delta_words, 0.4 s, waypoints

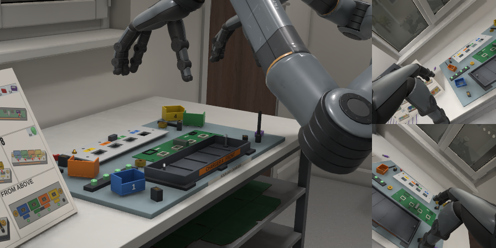R 131 228 1485, 0 100 0, -87 0 49, 96, tips 17 -13 122, 29 106 124, 6 107 125, -18 107 121. L -44 190 1076, 0 100 0, 87 0 -49, 96, tips 17 13 122, 29 -106 123, 6 -107 125, -18 -107 121. Base. Camera 476, 1 26 97, 100 -4 0

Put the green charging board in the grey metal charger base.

B513500501
